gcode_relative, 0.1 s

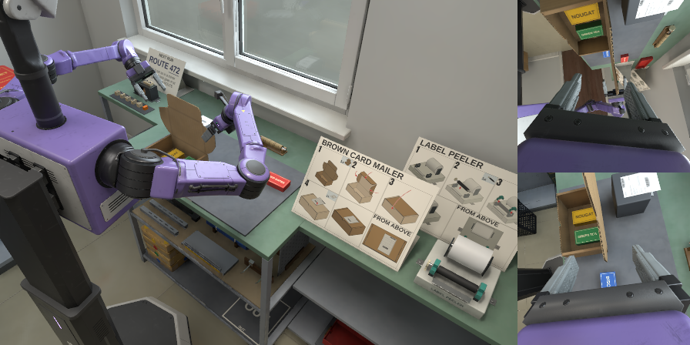R 574 -107 1017, 11 61 -79, 98 -18 0, 94. L 607 204 1083, -15 -77 -62, 88 -40 28, 74. Base. Camera -400 -815 1830, 67 36 -65, 48 -88 1

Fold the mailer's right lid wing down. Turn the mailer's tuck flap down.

T2 G91 G1 X3.1 Y-5.4 Z-1.1 A-3.0 B4.4 C1.7 S74.2
